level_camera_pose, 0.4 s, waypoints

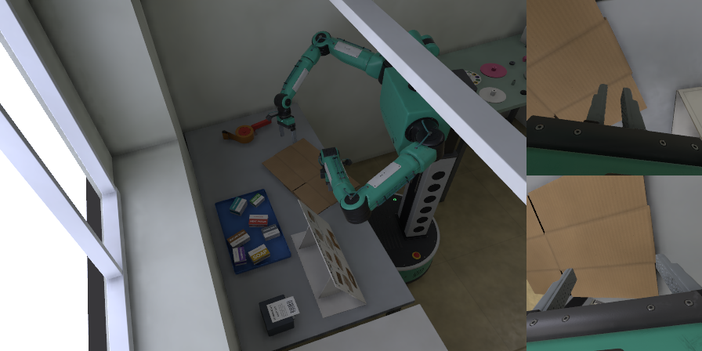R 10 1501 1579, 9 95 -31, -52 31 80, 110. L 199 1534 1247, 5 100 -6, -2 -6 -100, 20. Base. Camera 1635, -6 75 66, 100 8 0
R502875645509595469448531580110 L550884562505600494498494400020 B500500500

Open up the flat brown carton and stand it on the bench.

R502893647512598485442519579110 L556894566506600493496493400020
